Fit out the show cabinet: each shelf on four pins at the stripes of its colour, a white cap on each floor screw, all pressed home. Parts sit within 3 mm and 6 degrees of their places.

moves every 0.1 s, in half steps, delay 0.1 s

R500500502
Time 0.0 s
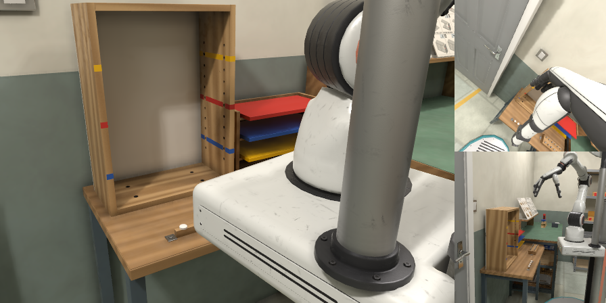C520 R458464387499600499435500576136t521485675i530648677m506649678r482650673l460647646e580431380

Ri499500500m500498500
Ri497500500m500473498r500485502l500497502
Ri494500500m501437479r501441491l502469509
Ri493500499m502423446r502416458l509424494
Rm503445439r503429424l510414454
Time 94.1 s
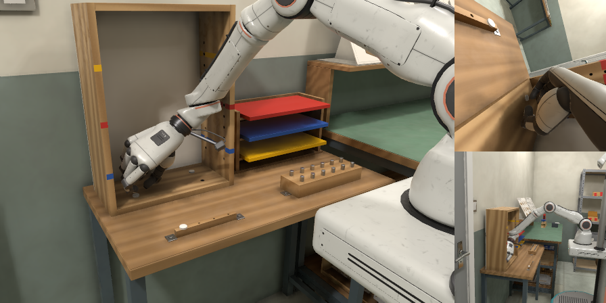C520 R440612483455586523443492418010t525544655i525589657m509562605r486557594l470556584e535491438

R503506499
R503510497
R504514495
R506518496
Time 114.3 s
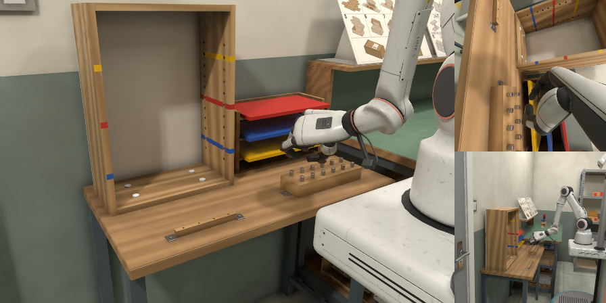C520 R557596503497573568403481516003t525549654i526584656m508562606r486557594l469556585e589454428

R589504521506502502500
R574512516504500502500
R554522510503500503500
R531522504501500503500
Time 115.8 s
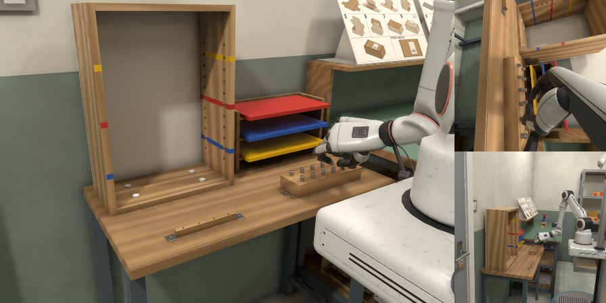C520 R578602508495570571404477515003t525549654i526584656m508562606r486557594l469556585e607462435

R498500499
hold
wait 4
R504502495
R508508492501500498500
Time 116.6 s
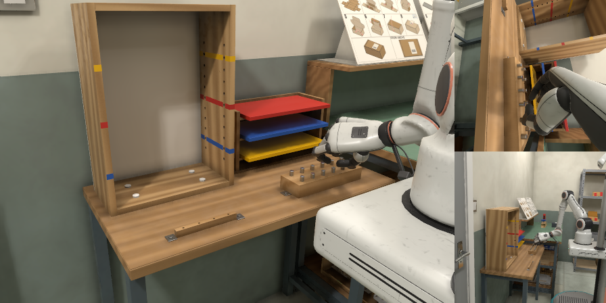C520 R578602508494570571404477515003t525549654i526584656m508562606r486557594l469556585e607462435

R507510494
R503510499
R500510500
R498510499
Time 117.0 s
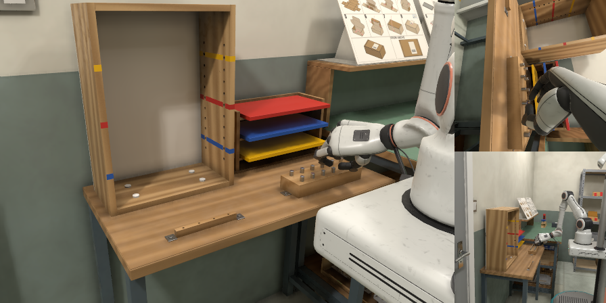C520 R579604507495570571404478515003t525549654i526584656m508562606r486557594l469556585e608464436

R499506497
R501502498
hold
Rt499504500i500498500
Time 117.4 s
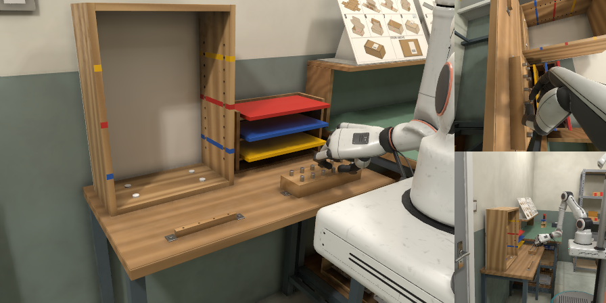C520 R579606507495570571404478515003t525549654i526584656m508562606r486557594l469556585e608465437

Rt500506500i501496500
Ri501496500
Rt500504500i501495500
Ri500496500
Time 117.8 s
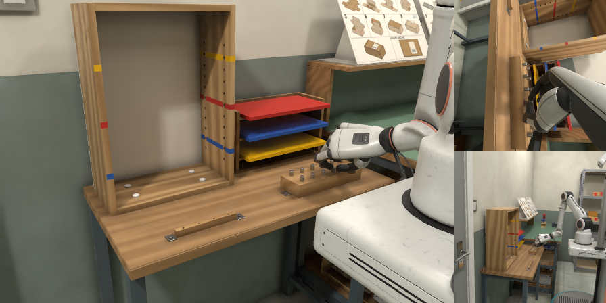C520 R579606507495570571404478515000t525554654i527581657m508562606r486557594l469556585e608465437

Rt500499500i500499500
R500500500t500499499i499499498m500500497r500500498l501500498
Rm501500496r500501497l501500497
Rt500501499i499498499m501500496r500501496l501500497
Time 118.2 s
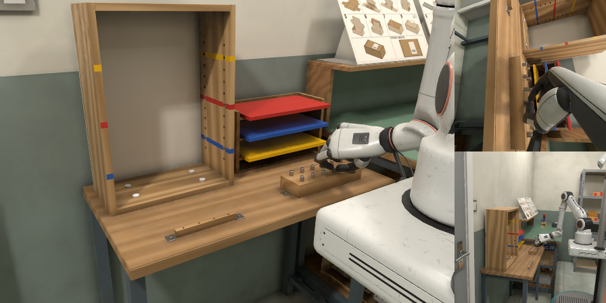C520 R579606507495570571404478515000t524553654i527580656m508562604r486557593l470556584e608465437

Rt500502500m501500497l500500498
Rr500500498l500500498
hold
R501496498
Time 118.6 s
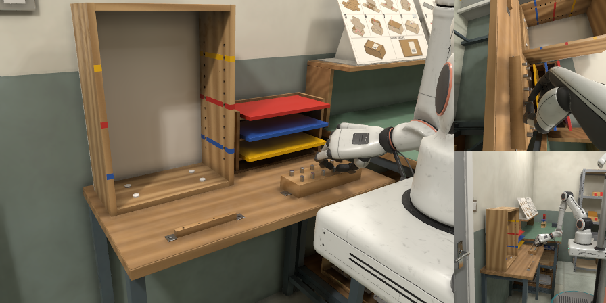C520 R579606507495570571404478515000t524553655i526580657m509562600r486558589l469556581e608465437

R501494498
R500488500
R498482499
R494472498498500504500
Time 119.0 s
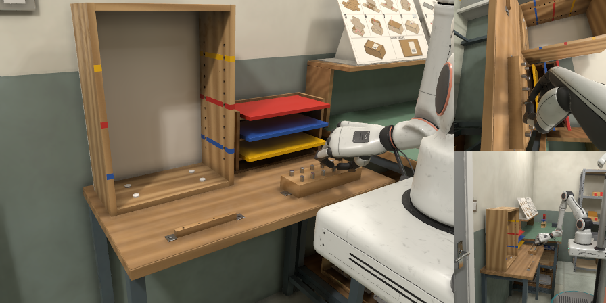C520 R579605507495570571404478515000t524553655i526580657m509562600r486558589l469556580e608464437

R489466495496502509500
R465464491492502518500
R436468486490502524500
R415478481489502526500
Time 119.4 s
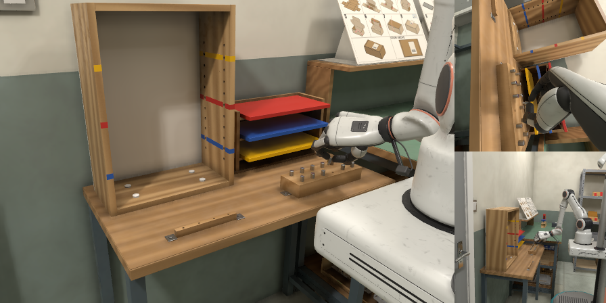C520 R573598506489572568406469517000t524553655i526580657m509562600r486557589l469556580e606460433

R403484478489498526500
R399488476490496524500
R400492474489496521500
R401494473489496519500
